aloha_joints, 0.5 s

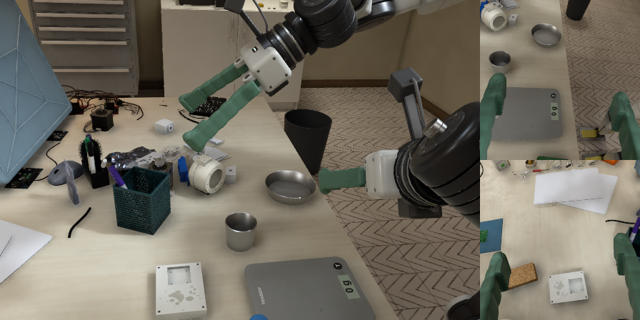R joints 82 16 -58 82 -54 -66 -70, 775 -106 359, 76 -1 -65, -1 -100 0, 124. L joints 85 32 -67 85 -65 24 -137, 535 43 332, -20 -80 -57, -98 18 9, 124. Torso joints 528. Camera 818 471 623, -18 -85 -50, -98 18 6
[1.476, 0.561, -1.174, 1.480, -1.135, 0.416, -2.393, 1.00, 1.435, 0.285, -1.017, 1.436, -0.949, -1.153, -1.227, 1.00, 0.528]

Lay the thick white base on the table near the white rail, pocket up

[1.476, 0.562, -1.173, 1.480, -1.134, 0.417, -2.393, 1.00, 1.464, 0.253, -1.060, 1.372, -0.882, -1.128, -1.267, 1.00, 0.528]
